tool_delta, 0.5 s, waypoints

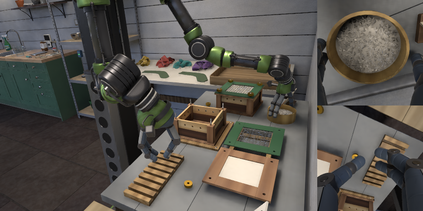R -33 365 508, 0 100 1, -100 0 6, 14, tips 0 -16 145, 12 15 146, -12 15 146. L 535 517 989, 0 100 0, 84 0 54, 126, tips 0 75 145, 12 -74 147, -12 -74 147. Base. Camera 565, -4 40 91, 99 10 0

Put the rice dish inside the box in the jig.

R500499500500500500499t500500500i500500500m500500500 L500499510500500499497t500495500i500507500m500507500 B500500500
